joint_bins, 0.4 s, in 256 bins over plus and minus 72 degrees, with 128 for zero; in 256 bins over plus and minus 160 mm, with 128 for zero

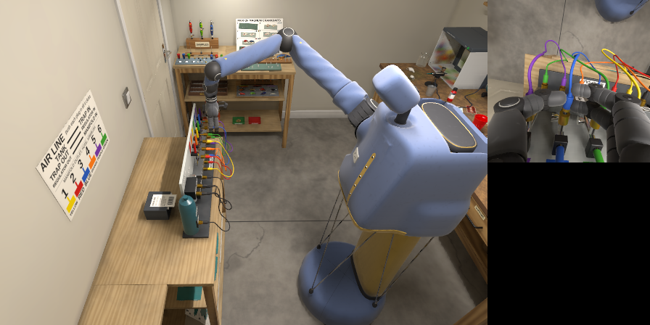R joints 123 49 -127 92 -76 22 31, 808 -452 1027, 1 5 -100, -14 99 5, 5, tips 0 -15 157, 15 12 160, -15 13 160. Torso joints 651. Base. Camera 657 935 2076, -1 -73 -69, -100 1 0

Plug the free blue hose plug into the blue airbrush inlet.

127 126 127 125 128 129 126 0 128 128 128 128 128 128 128 128 128 128 128 128 128
